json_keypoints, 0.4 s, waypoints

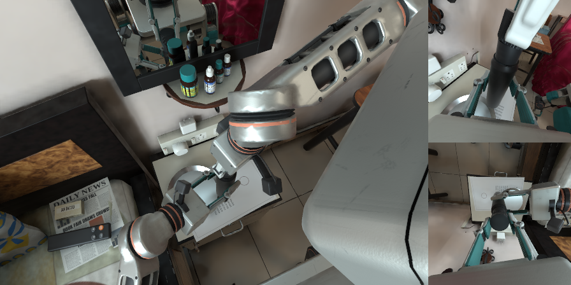R 505 82 290, 14 5 -99, -30 95 1, 45. L 510 83 169, 31 -85 -43, -94 -34 0, 50. Camera 334 188 816, 40 -16 -90, -38 -92 0
{"right": {"points": [488.1, 75.9, 408.8, 515.2, 51.6, 290.0, 495.8, 113.1, 290.5]}, "left": {"points": [472.4, 185.2, 219.8, 476.7, 71.3, 168.5, 542.4, 95.2, 168.6]}}

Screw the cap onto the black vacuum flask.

{"right": {"points": [504.6, 82.3, 403.7, 518.2, 58.0, 283.8, 501.8, 110.4, 283.9]}, "left": {"points": [472.2, 185.5, 220.4, 481.0, 73.2, 169.2, 537.6, 93.8, 169.3]}}
